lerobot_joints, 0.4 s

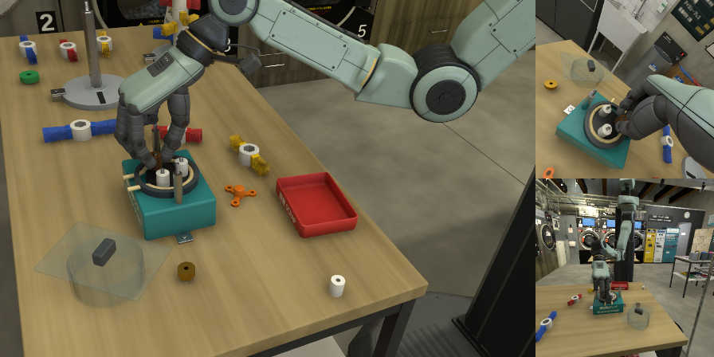R joints 27 27 86 20 -78 -30, 700 -218 94, 4 0 -100, 100 8 4, 10, tips 20 40 149, 31 69 150, 8 70 149, -13 48 76. Torso joints 650. Camera 837 472 567, -35 -72 -59, -92 39 8
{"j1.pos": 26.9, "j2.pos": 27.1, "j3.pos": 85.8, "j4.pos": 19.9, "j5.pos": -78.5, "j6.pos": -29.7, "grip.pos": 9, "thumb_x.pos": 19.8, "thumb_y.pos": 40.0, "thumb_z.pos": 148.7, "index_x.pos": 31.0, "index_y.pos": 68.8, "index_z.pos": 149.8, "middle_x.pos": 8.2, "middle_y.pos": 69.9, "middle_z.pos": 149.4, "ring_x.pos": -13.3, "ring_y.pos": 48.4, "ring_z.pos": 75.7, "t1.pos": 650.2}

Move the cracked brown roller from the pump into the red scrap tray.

{"j1.pos": 27.3, "j2.pos": 28.0, "j3.pos": 92.2, "j4.pos": 20.9, "j5.pos": -85.9, "j6.pos": -29.2, "grip.pos": 0, "thumb_x.pos": 20.1, "thumb_y.pos": 51.9, "thumb_z.pos": 145.1, "index_x.pos": 30.0, "index_y.pos": 64.0, "index_z.pos": 148.2, "middle_x.pos": 8.3, "middle_y.pos": 66.2, "middle_z.pos": 148.0, "ring_x.pos": -13.2, "ring_y.pos": 49.4, "ring_z.pos": 70.8, "t1.pos": 650.2}
